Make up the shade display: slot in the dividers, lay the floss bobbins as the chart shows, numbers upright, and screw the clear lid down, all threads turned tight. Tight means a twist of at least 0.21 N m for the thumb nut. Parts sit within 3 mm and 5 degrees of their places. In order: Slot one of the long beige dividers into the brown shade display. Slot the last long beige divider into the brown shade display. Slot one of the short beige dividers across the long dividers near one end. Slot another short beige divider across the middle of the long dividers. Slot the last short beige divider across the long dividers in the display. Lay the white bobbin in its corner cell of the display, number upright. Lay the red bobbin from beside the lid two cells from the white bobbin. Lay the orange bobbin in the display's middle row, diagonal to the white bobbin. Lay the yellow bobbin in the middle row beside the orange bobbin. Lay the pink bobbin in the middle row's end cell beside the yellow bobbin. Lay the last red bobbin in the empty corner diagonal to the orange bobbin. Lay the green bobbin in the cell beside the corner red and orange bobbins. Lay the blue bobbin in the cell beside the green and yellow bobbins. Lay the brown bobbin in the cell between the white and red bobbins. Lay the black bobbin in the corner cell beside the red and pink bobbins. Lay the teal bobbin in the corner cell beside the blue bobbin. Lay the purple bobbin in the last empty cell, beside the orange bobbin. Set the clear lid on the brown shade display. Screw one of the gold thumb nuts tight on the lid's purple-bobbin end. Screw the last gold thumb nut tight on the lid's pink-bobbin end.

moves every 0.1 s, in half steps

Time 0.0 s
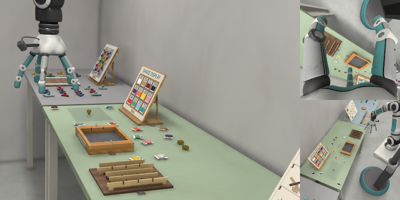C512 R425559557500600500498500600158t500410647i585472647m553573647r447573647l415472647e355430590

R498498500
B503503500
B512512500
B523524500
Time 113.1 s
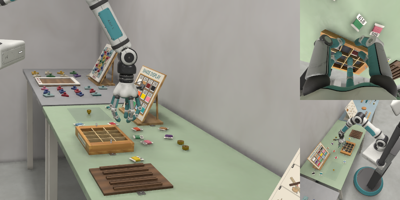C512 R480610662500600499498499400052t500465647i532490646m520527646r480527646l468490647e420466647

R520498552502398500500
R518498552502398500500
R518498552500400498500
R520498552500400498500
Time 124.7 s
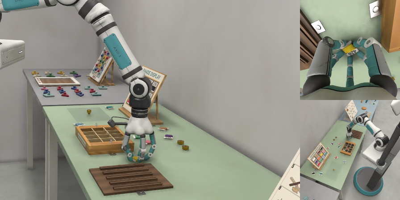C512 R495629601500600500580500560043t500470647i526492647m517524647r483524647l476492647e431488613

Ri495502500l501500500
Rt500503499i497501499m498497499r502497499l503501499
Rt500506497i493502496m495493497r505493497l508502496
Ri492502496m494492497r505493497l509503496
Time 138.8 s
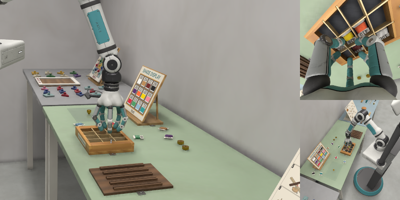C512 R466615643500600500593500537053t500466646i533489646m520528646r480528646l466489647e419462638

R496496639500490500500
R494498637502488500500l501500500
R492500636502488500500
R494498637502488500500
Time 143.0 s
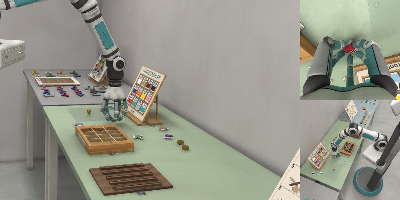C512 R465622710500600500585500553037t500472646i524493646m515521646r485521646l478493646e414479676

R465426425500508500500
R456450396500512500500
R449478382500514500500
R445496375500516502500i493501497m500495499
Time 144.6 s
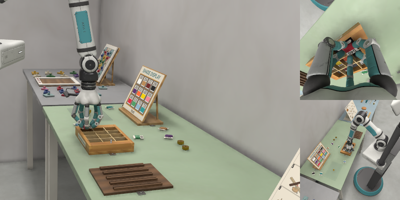C512 R442619658500600500594500535033t500475645i523492646m514520645r486520645l478492646e414458649

R502514499
R500508498
R499502498r502496498
hold
hold
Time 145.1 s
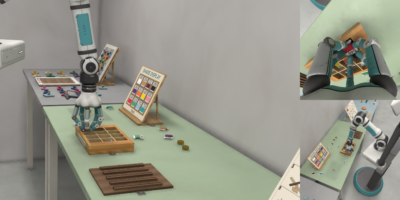C512 R443621658500600500594500535033t500475645i523492646m514520645r486520645l478493646e415460650

Ri497501499m499498499r501498499l503501499
Rt500501500i499500500m501500500r501500500l501500500
Rt500499500i501500500r500501500l499500500
Rm501501500r499501500
Rt500498500i501500500m501501500l499500500
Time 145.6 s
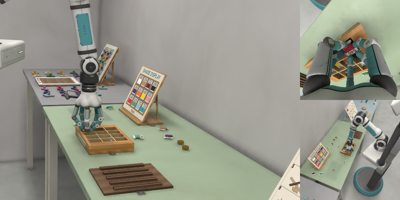C512 R443621658500600500594500534035t500474645i525492646m515521645r486521645l477492646e415460650

Rt500498500i502499500m501502500r498501500l499499500
Rt500496500i504498500m502503500r498503500l496498500
Rt500497500i505498500l497499500
Ri503499500
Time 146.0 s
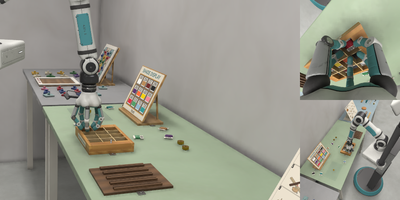C512 R443621658500600500594500535042t500471645i528490646m517523645r484524645l474491646e415460650

Ri501500500
hold
hold
R500478498t500497500i503499500m502503500r498502500l495498499
R510462501500502500500t500496501i504499501m502503501r497503501l494498500
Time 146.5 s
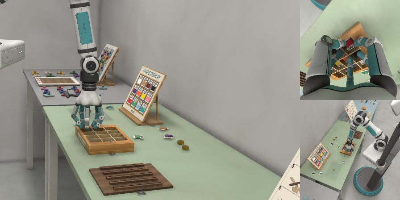C512 R443618658500600500594500534045t500469645i530490646m518525645r483525645l472491646e415459649

R546466505500506500500m502503501r497503501
R586482511500508500500t500498501m502502501
R610492515500510500500
R615496517500514500500
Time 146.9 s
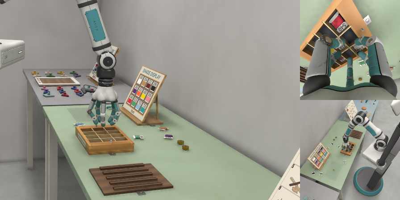C512 R462615661500600500596500528051t500466646i532489647m520527646r480527646l468489646e416460648

R615498517500516500500t500499500
R613498518500516500500m500501500
R609504517500514498500
R602510513500510498500
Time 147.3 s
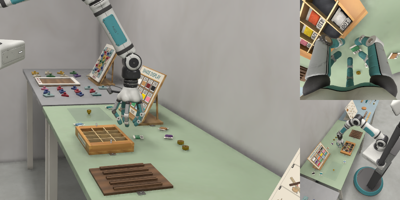C512 R487615665499600500599501517052t500466646i532489647m520528646r480527646l468489646e423472649

R574518508500508498500
R544524505
R518516502500502498500
hold
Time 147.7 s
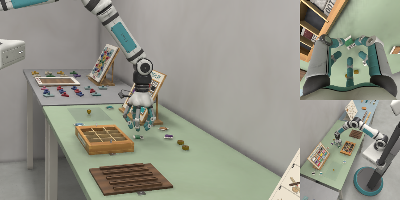C512 R495619666499600500599501514052t500466646i532489647m520528646r480527646l468489646e428482649

hold
hold
R499520498
R499540496
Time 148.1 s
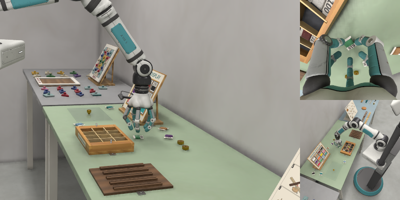C512 R495622666500600500599500514052t500466646i532489647m520528646r480527646l468489646e428483649

R499542496
R499530498
R496520499
R496512499
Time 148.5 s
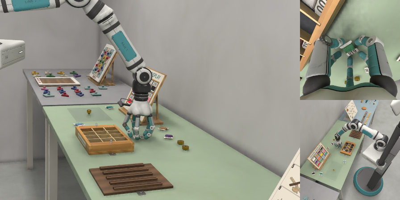C512 R495629666500600500599500514052t500466646i532489647m520528646r480527646l468489646e430489650

hold
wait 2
Rt500503500i496502500m498497500r502498500l503501500
Rt500504500i495502500m498496500r502497500l504501500
Rt500504500i495502500m497496500r502496500
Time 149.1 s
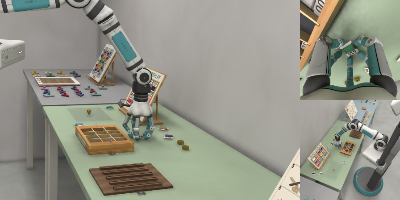C512 R495629666500600500599500514050t500467646i531490647m519527646r481526646l469490646e430490650

Rt500504500i495502500m497496500r502496500l504502500
Rt500504500i495502500m497496500r503497500l504502500
Rt500499500i495502500m500499500r503496500l504502500
Ri494502500m501500500r500501500l504501500
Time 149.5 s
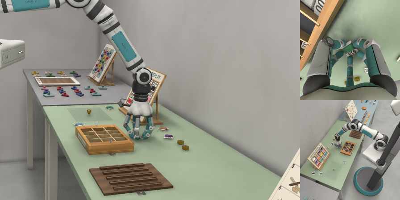C512 R495629666500600500599500514042t500471647i525492647m517523647r483523647l474492646e430490650

Ri499500500l504501501
Rt500501500i497501499m499499500r501498500l501500500
Rt500505498i493502496m496494497r504493497l505501497
Rt500506498i490503495m494492496r506491496l507502496
hold
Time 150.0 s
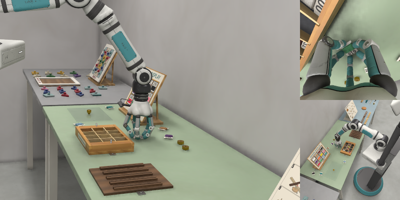C512 R495629666500600500599500514037t500471646i523493647m515521646r485521646l476492646e430490650

Rm497496498r503495498l507502497
Rm498496499
hold
hold
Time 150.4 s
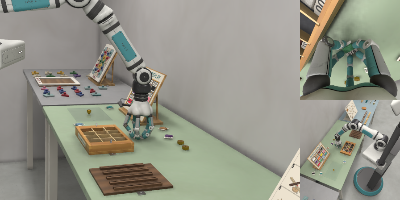C512 R495629666500600500599500514036t500472646i522493646m514521645r486520645l476493646e430490650

R497476497
R493450496
R474426487500498500500m497496498r503495498l506502497
R444424478500494500500
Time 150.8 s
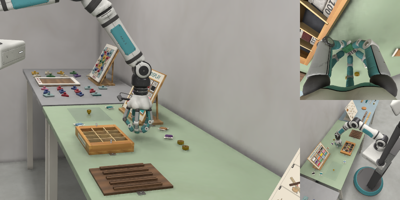C512 R493620665500600500599500515036t500472645i522493646m514521646r486520646l476493646e427481649

R412446465500490500500
R388478455500486500500
R378494451500482500500
R378498451500482502500t500499500i495502498m500498499r501498499l504501499
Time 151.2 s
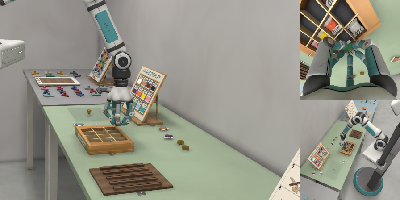C512 R471613657501600500597499525033t500474645i522493646m513520645r486519645l477493646e419463645

R380502451500484502500t500499500
R388506455500486502500
R416516466500490500500i494502498r502498499l504501498
R450524479500494500500t500501500i493502497m499498499r502497498l505502497
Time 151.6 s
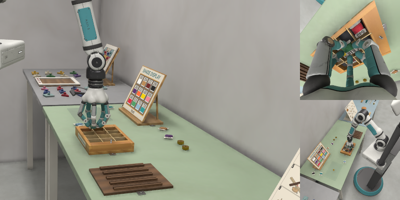C512 R450614649500600500594500534034t500473645i522493646m513520645r486519645l476492646e415457642

R480518491t500502500m499497499r503496498l506502497
Ri492503497
Rt500501500i494502497m499498499r502497499l505502498
Rt500499500m500499499r501498499l504501498
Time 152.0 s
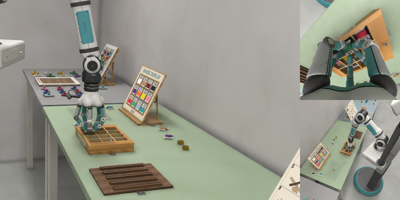C512 R446618647500600500593500536033t500474645i522493647m513519645r486519645l477492646e416458642

hold
R498506500500502500500i495502498
R500514500
R500514500500502500500
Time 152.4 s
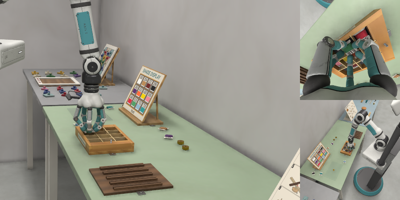C512 R446619647500600500594500535034t500473645i522493646m514520645r486519645l476492646e417459642

R500508500t500501500i494502497m499498499r502497499l505502498
R496504499i493503497m498497499r503496499l506502498
R497500497t500502500i492503497r503496498
Rt500499500i495502498m500499500r501498499l504501499
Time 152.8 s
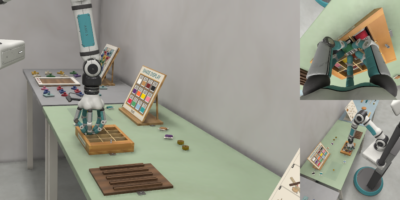C512 R447621648500600500594500534033t500474645i522493646m513520645r486519646l476493646e418460642

Rt500499500l504501498
hold
Rl504501498
Rt500499501i499501499m501501500r499500500l501500499
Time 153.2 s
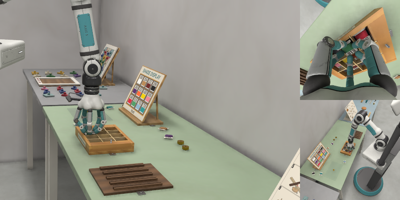C512 R447621647500600500594500534034t500473645i522493646m513520645r486519646l476492646e418460642

Rt500496501i505499500m504504501r497504501l496499500
Rt500495501i509497500m505506501r495507501l493498500
Ri509497500
Rt500497501i506498501m503504501l496498501
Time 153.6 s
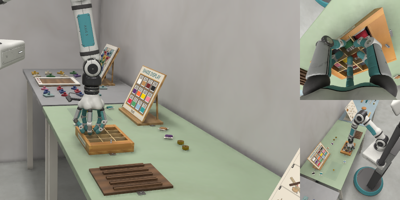C512 R447621647500600500594500534045t500469646i529491646m518525646r482525646l471491646e418460642

Rt500497500i502499500
Rm501501500
Rt500498501
Rt500500501
hold
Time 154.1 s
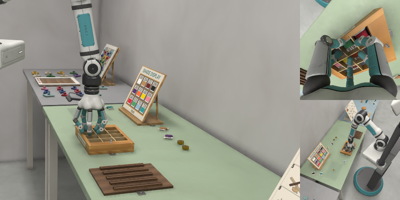C512 R447620647500600500594500534049t500467647i531490646m519526646r481526647l469490647e417460642

R498496500t500498500i502499500m501502500r499502500l498500500
R497476503500498500500
R491460518500486500500m501501500r499501500
R476468554500456500500
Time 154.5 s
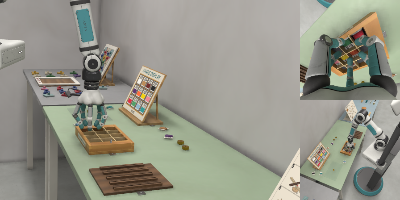C512 R446615651500600500591500542053t500465647i532489646m520528646r480528647l467490647e415457643

R463484588500426500500
R461494597500408500500
R465498590502402500500
R467498582502402500500
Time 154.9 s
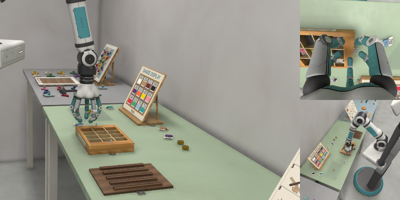C512 R438614671500600500544500590053t500465647i532489646m520528646r480528647l467490647e409455656

R468498578502402500500
R467498580502400500500
R467500582500400500500
R463504588500402500500
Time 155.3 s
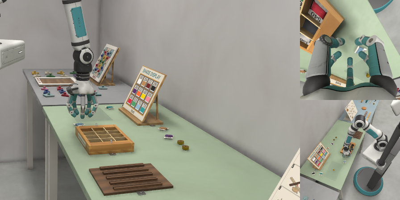C512 R432614686500600499480501598053t500465647i532489646m520528646r480528647l467490647e403456668

R463510588502410500500
R470520569502434500500
R480526545502458500500
R491516518502480500500
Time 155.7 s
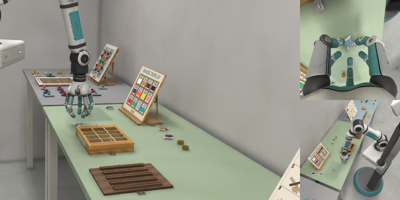C512 R426619702500600500433500574053t500465647i532489646m520528646r480528647l467490647e400460678

R495504503
R499498498
R499498498500500500500
hold
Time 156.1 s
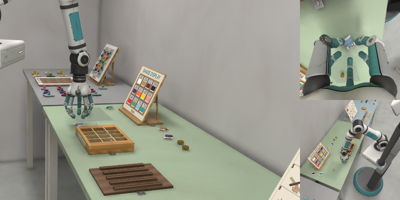C512 R426620703500600500433500574053t500465647i532489646m520528646r480528647l467490647e400461678

hold
R500518498500498500500
R500538498500496500500
R500542498
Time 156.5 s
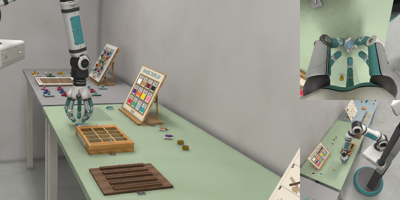C512 R426625703499600500431500573053t500465647i532489646m520528646r480528647l467490647e402465680

R499532498
R499518498
R497510497
hold
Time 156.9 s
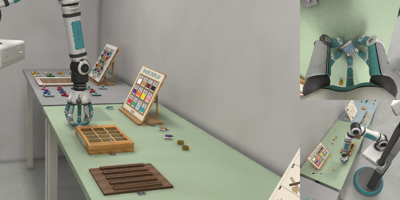C512 R426629703500600500431500573053t500465647i532489646m520528646r480528647l467490647e404469682

hold
R499498498
hold
Rt500502500i499501500m499499500r501498500l502501500
Rt500505500i496502500m497496500r503496500l506502500
Rt500505500r503496500
Rt500505500i496501500m497496500r503496500l506501500
